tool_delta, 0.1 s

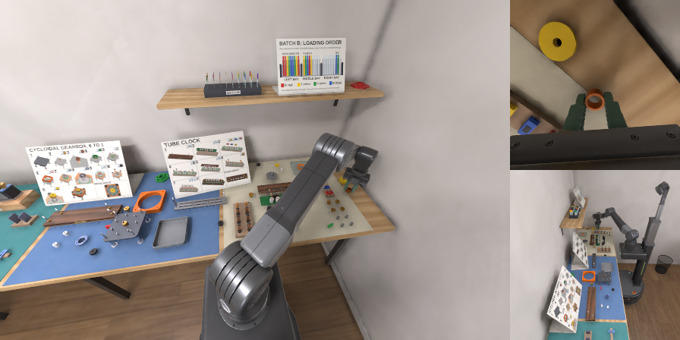R 514 695 628, 0 100 0, 84 0 -54, 25. Base. Head -9 41. Camera 723, 0 66 75, 100 0 0

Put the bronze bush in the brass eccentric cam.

R500500471500500500475
